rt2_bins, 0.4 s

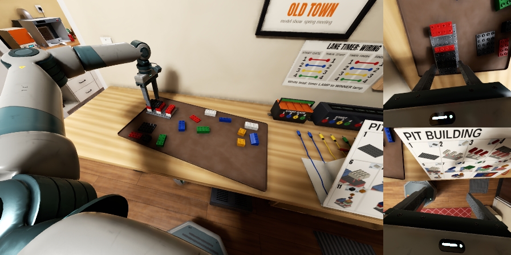R 415 -436 254, 0 0 -100, 0 -100 0, 128. L 625 489 76, 0 0 -100, -100 -5 0, 73. Base. Head 23 46. Camera 129 32 499, 64 27 -72, 39 -92 0

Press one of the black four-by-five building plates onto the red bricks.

0 128 128 128 128 128 128 0 129 128 127 128 128 128 215 128 128 128 128 128
